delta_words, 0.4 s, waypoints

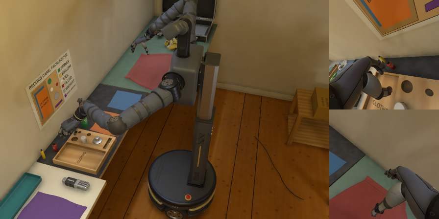R -166 1109 1956, 0 100 0, -97 0 24, 96, tips 15 -12 123, 21 106 124, 4 106 125, -13 107 122, -28 104 102. L -535 1233 1219, -9 100 -4, 92 10 39, 43, tips 15 -17 124, 23 -76 125, 7 -76 126, -10 -40 66, -21 -39 59. Base. Camera 1343, 1 65 76, 100 -1 0

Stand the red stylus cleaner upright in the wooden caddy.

R right 0 L left 82 down 3 near 23 tipaway 2 tipright 4 close 1t500500500i500500500r500500500l500500500 B500500500
